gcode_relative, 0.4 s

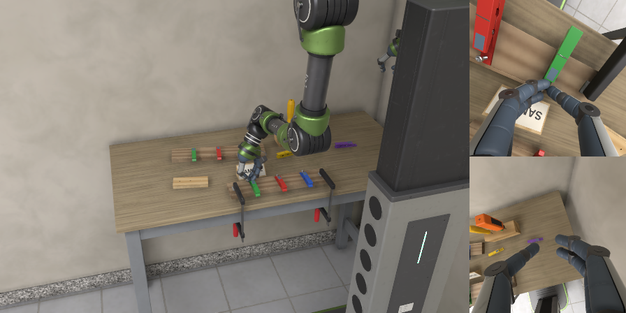R 508 -272 361, 50 -5 -87, -21 -98 -6, 25, tips 0 -22 145, 12 20 146, -12 21 146. L 414 300 41, 1 -3 -100, -34 94 -3, 0, tips 0 7 144, 12 -6 146, -12 -13 145. Base. Camera -956 724 1038, 82 -22 -53, -27 -96 -1

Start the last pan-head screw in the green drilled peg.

T1 G91 G1 X0.0 Y0.0 Z0.0 A0.0 B0.0 C0.0 S24.9
T2 G91 G1 X0.0 Y0.0 Z0.0 A0.0 B0.0 C0.0 S8.4
T2 M100 (thumb) 0.0 4.9 1.2
T2 M100 (index) 0.0 -2.2 -0.2
T2 M100 (middle) 0.0 -2.8 0.0
